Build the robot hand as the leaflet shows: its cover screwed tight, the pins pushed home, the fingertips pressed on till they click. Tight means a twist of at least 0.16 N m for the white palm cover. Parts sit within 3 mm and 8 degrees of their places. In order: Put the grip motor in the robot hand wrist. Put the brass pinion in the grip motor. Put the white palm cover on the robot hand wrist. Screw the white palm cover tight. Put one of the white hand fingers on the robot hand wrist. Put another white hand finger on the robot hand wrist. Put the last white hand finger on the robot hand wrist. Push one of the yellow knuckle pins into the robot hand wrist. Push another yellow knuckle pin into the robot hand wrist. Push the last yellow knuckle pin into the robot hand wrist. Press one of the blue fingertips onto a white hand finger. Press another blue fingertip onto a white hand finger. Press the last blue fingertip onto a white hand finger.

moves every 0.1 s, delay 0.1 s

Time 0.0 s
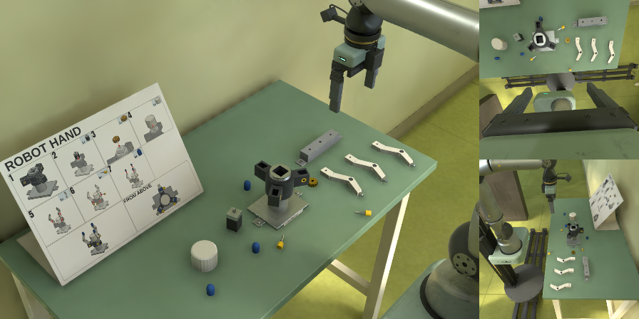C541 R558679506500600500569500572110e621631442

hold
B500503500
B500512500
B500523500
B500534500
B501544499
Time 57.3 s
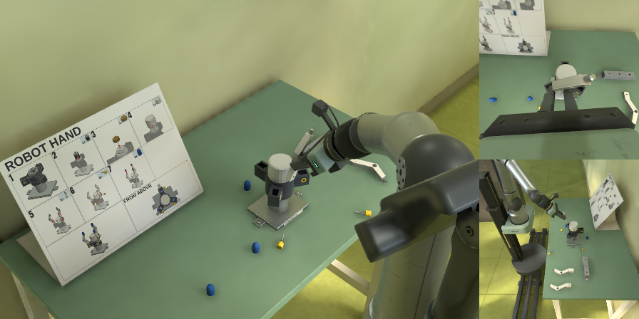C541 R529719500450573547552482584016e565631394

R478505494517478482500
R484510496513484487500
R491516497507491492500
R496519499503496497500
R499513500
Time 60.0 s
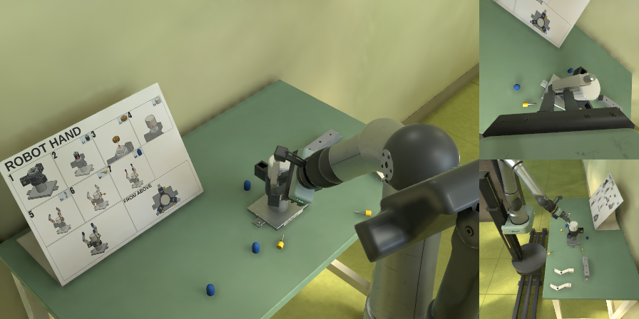C541 R521735498453573550522455587016e560632403

R500506500
R500508500
R500500500
hold
hold
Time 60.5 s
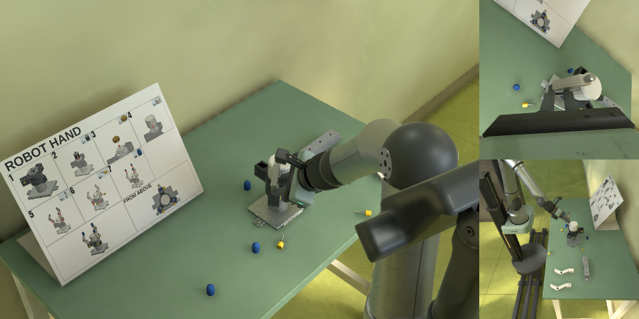C541 R521735498453573550522455587016e560632403

hold
hold
hold
R500501500500500500516
hold
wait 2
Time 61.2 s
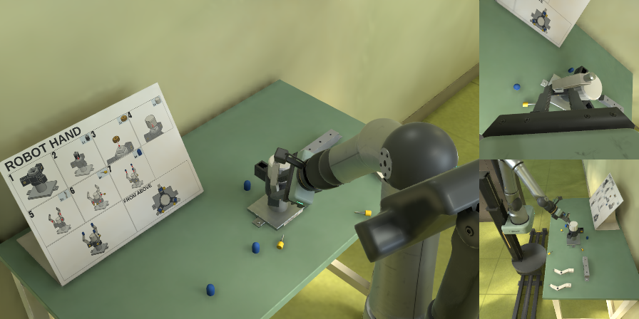C541 R521736498453573550522455587032e560632403

R501498499
R505493495
R509485490499501500500
R513476486497503504500
R514472484493505509500
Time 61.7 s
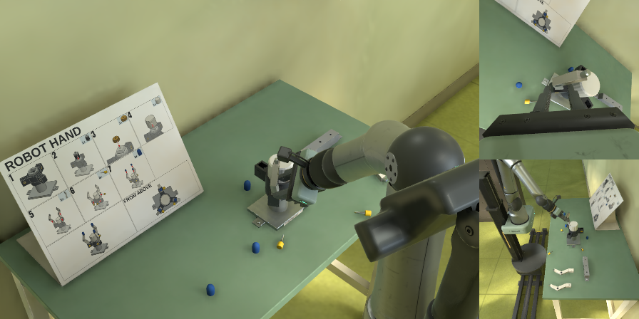C541 R524731495453574549523456587032e564631395

R510475487487508515500
R503480492481512521500
R499483496477514524500
R497485497475513525500
R497486498475512524500
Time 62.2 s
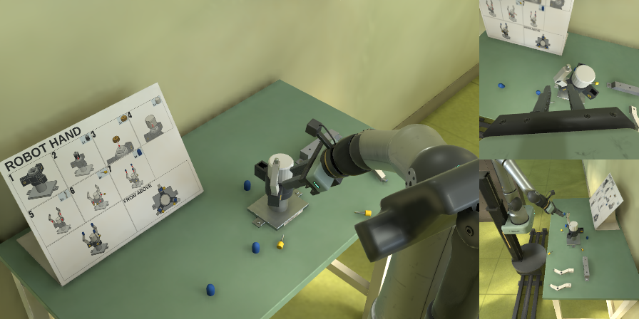C541 R527719489437568538550498587032e566631392

R497487499476511520500
R498490499482508515500
R499494499488505510500
R499497499494502505500
R499499500
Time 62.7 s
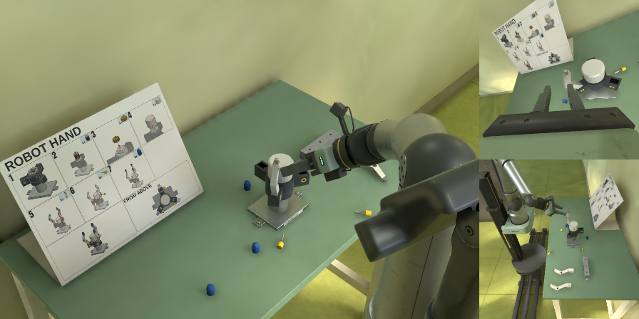C541 R526713489423558527557541571032e565631397

R500500500500500500500
hold
B500499500
B500492500
B500480500
B500465500
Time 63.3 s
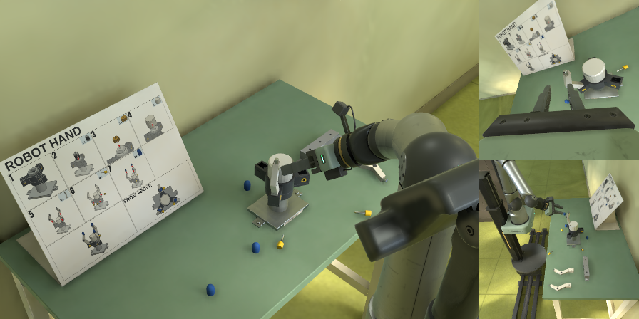C541 R527713490423558527557542571032e568631399

B500453500
B500445500
B500442500
B500442500
B499446500
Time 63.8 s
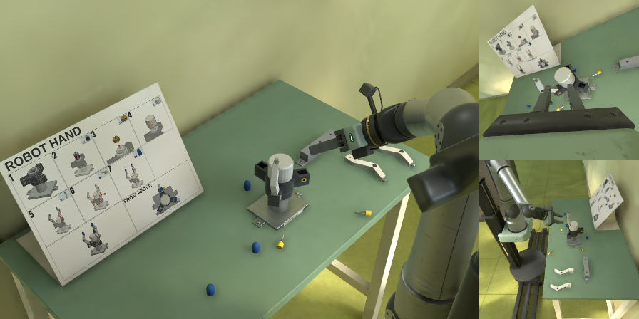C541 R547713510423558527557542571032e588631421

B499454500
R500500500 B501465500
B501478500
hold
hold
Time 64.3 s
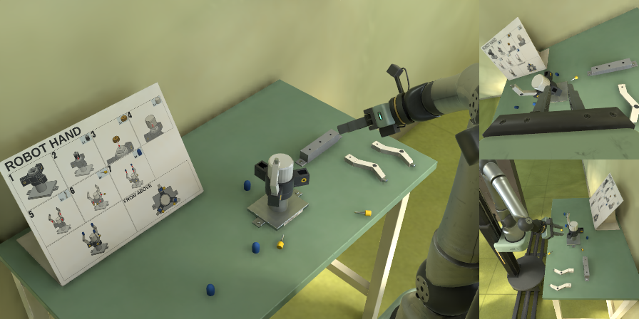C541 R561714525423558527556542571032e600631433

hold
hold
hold
R500499500499500500508
R503497502497502501500
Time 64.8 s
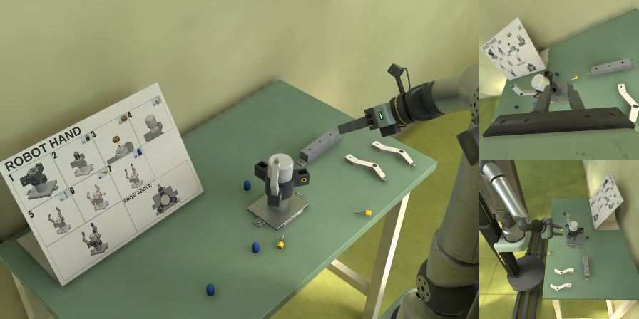C541 R560713524423558527557542571032e599631432

R506495506493506503500
R511502512486511505500
R516513517478516508500
R520520522472521510500
R523522524469524511500
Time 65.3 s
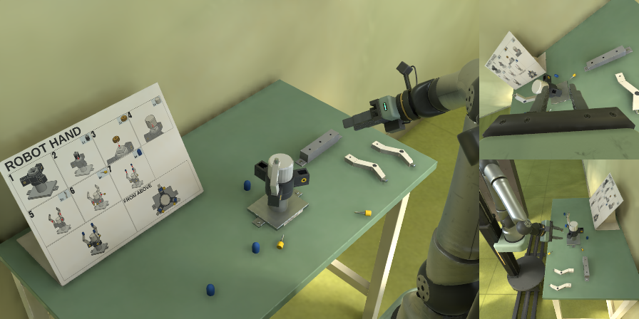C541 R566716530423558527563564544040e598632443

R524523525467525511500
R525523525467525512500
R525523525468525512500
R525523525467525511500
R524523525467525511500
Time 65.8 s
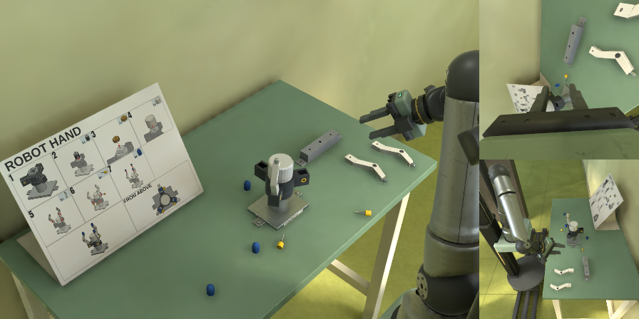C541 R580729544423557527549581468040e597639465

R524523525467525512500
R524523525467525512500
R525523525468525511500
R525523525468525511500
R524523525468525512500
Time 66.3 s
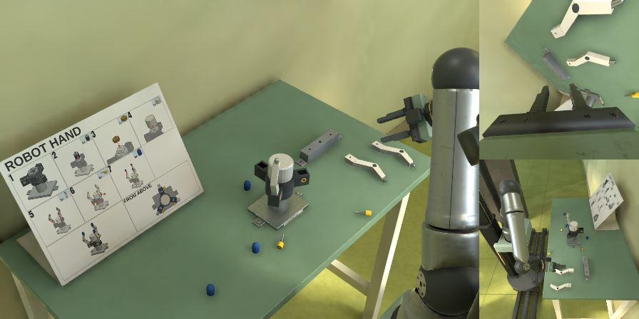C541 R593741558423558527504547412040e600652485

R522522523470523511500
R519521519475519509500
R512523513483513506500
R506524507491507503500
R502516502
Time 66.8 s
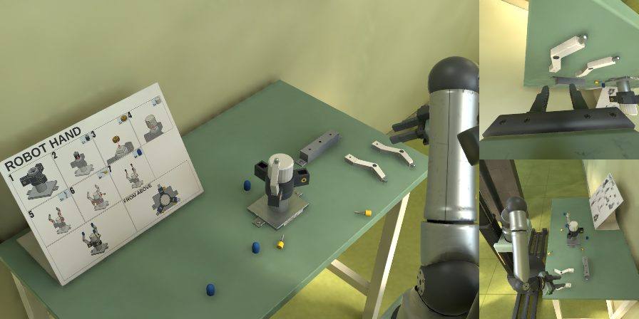C541 R603754568423557527468501405040e605664498

R500506500
R500501500
hold
hold
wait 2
R500508499
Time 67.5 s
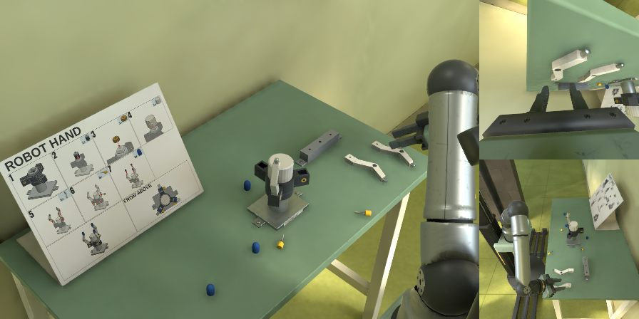C541 R603757568423557527467500406040e605665498

R499516499
R499520500
R500518500
R500512500
R500505500500500500460
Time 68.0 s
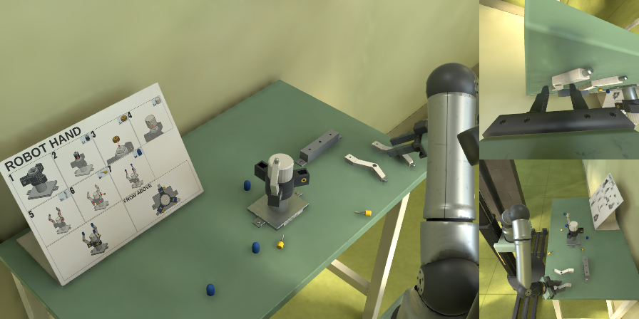C541 R603765568423557527467500406040e606670502

hold
hold
hold
R499498500
R499489500
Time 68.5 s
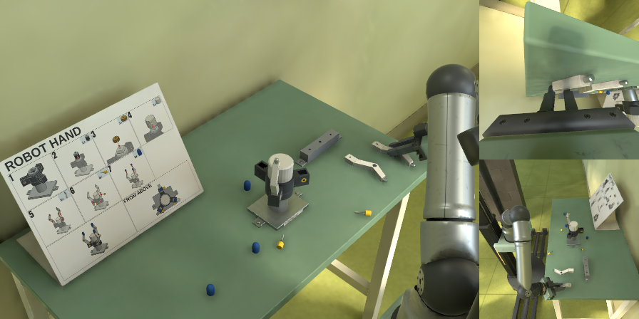C541 R603765568423557527467500406017e606670502

R498476499499500499500e492487491
R492462494494500498500
R485453489489501497500
R479449483486502495500
R474450480483502493500
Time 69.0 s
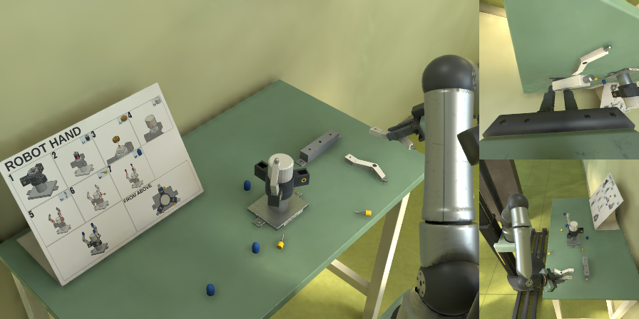C541 R597745564426564520465488407017e598656490

R470451477480502492500
R468455475477503491500
R463463471475504489500
R458472467472505486500
R454481463470506484500
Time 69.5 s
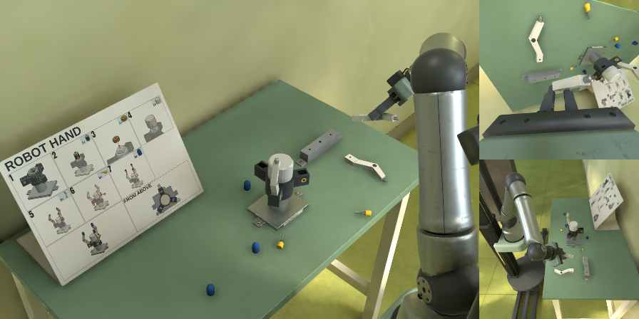C541 R578722548441580492453458423017e585644472

R451490462469507482500e469500489
R450496461469507480500e466506495
R450500460469507479500
R453500462472507479500
R457500466475506479500
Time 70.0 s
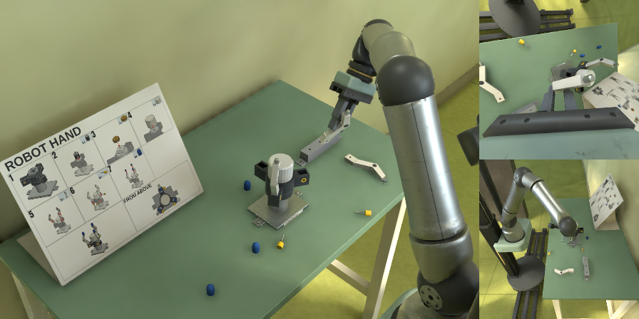C541 R551719527468582452425447460017e568647469

R465504472480505483500
R476509481486503488500
R487515490492502494500
R494519496497501498500
R499513499499500499500
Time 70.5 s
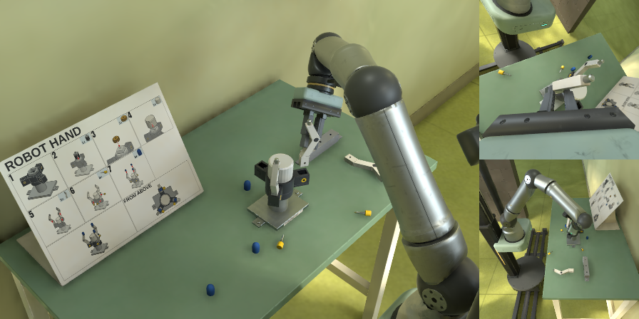C541 R540725518481574435414456476017e558653471

R500506500
R500502500
hold
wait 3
R500501500
R500502500500500501500
